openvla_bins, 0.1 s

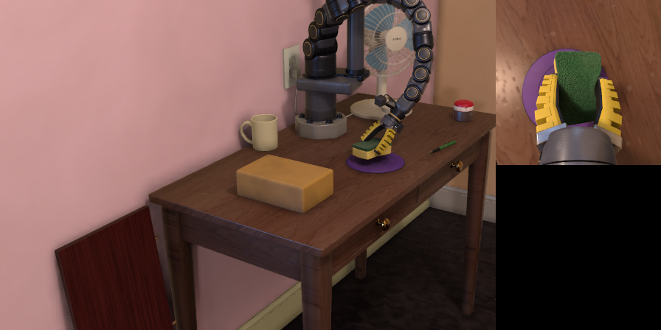R 350 -60 1971, -62 78 10, -45 -45 77, 47. Camera 757, -5 -93 -37

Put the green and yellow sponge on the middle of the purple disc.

129 132 130 128 128 128 125
